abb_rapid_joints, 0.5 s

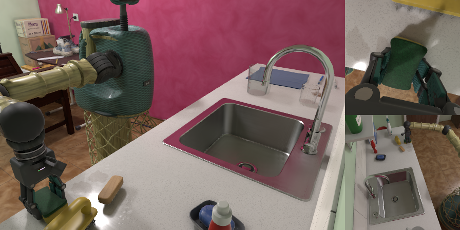R joints 143 88 49 81 90 101 -8, 580 -840 936, 1 1 -100, 0 -100 -1, 53. Torso joints 503. Camera 1120 -1051 1429, -52 73 -45, 81 58 1
MoveAbsJ [142.8,87.9,48.6,80.8,90.5,101.2,-7.8], vmax, fine, tool0;
g_MoveTo 53.3;
Set_torso [503.4];

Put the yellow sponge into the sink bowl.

MoveAbsJ [143.9,89.2,49.2,92.8,90.6,102.7,3.1], vmax, fine, tool0;
g_MoveTo 51.7;
